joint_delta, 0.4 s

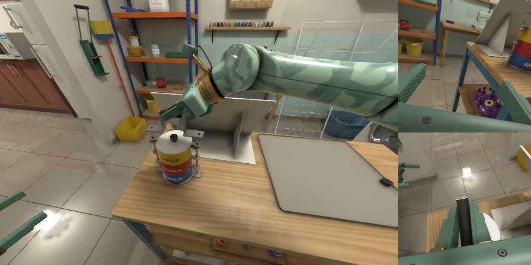R joints 121 7 -91 85 -67 47 -39, 484 199 264, -6 82 -58, 99 10 4, 17. L joints -42 4 69 118 -63 72 -107, 222 503 75, 99 -15 -7, -15 -99 -2, 110. Torso joints 201. Base. Head 18 38. Camera 211 27 445, 75 24 -62, 30 -95 0

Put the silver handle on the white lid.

R487489496491497497491483 L500500500499500501499500 B500500500
